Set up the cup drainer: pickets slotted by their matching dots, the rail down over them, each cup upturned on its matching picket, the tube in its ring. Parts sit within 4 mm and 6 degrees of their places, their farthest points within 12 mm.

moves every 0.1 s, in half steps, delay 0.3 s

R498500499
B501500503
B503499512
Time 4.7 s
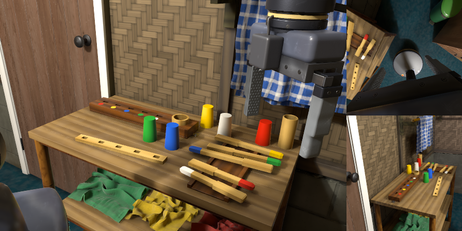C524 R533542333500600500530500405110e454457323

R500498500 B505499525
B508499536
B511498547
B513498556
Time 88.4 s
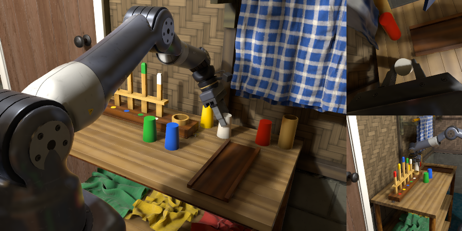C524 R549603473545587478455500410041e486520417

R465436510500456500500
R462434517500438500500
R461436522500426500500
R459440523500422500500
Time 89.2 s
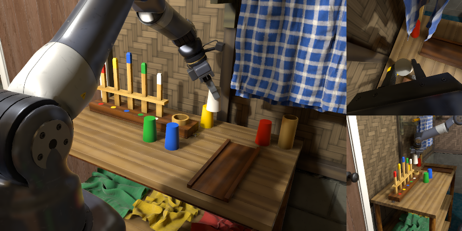C524 R537579478550586508516500401041e476491405

R452452525500428500500
R451454524500428500500
R449456523500430500500
R445456522500428500500
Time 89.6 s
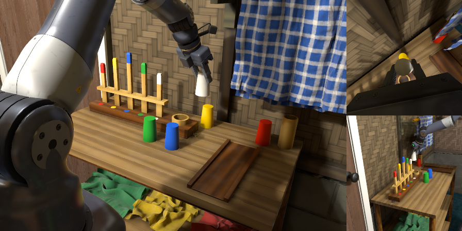C524 R527568485537586534567500426041e473480396

R441460521500426500500
R438464518500426500500
R435468516500430500500
R433474511500444500500
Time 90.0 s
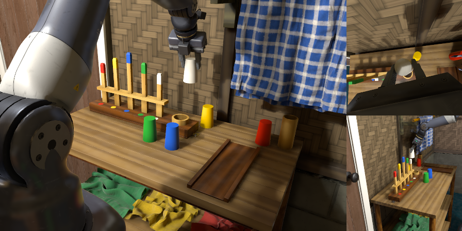C524 R516558490515587548596500470041e473477392

R435484508500460500500
R444492505500476500500
R452498501502488501500
R467502499
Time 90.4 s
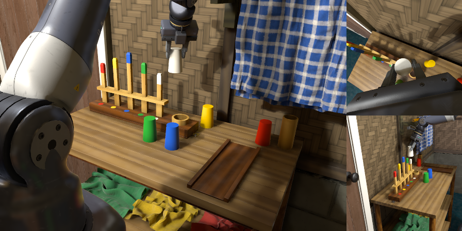C524 R502552494491587549598500519041e472477393

R480502499
R490500497
hold
hold
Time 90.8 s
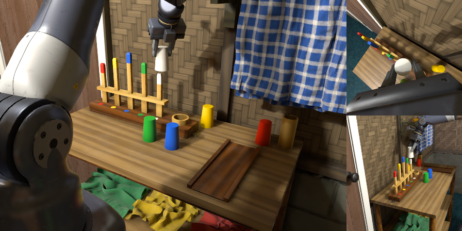C524 R492551496485586548595500531041e469476393

hold
hold
R501512498
R500526500
R500538500
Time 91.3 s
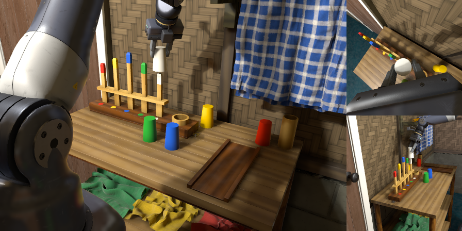C524 R490552495485586548595500531041e469476393

R500546497
R501556496
R501558498
R500550497
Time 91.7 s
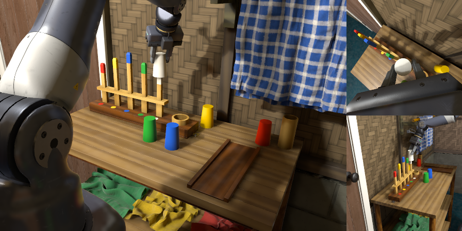C524 R490558496485586548595500531041e469477394

R500542497
R500528497
R500518497
hold
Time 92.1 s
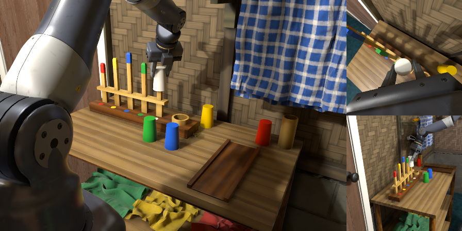C524 R491570496485586548595500531041e471481398

hold
R500502497498500499500
hold
hold
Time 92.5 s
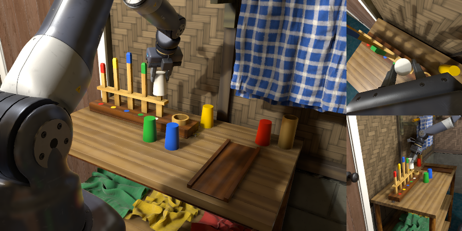C524 R491573496485586548595500531041e471482399

R500498497500500500500
hold
hold
R501498498
R501498498500500500518
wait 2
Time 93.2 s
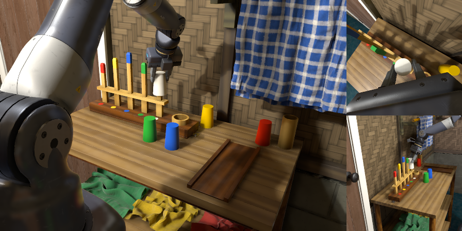C524 R490573496485587548595499531041e471482399

hold
hold
hold
R501490496
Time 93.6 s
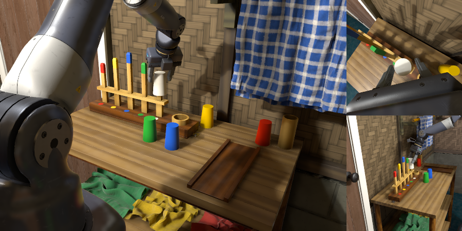C524 R491573496485587548595499531059e471482399

R502478491
R503460487
R505446481
R502444470497500500500
R498458456494500498500
R490502444490500497500
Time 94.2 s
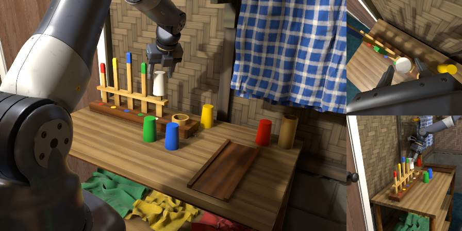C524 R491569495485587548595499531059e471480397

R484548435484500494500
R480580434480500493500
R480590436478500495500
R483586446481500495500
